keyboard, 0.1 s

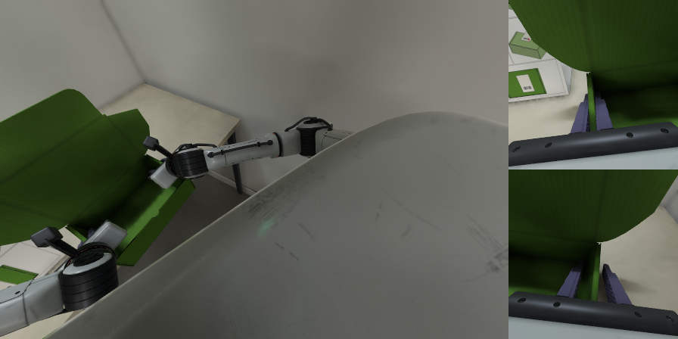R -320 474 318, -70 61 36, 46 1 89, 42. L -436 477 98, -70 61 37, 47 -1 88, 9. Base. Head -37 57. Camera 1311, 0 84 55, 100 0 0

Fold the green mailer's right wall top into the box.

R> x35 L> x2
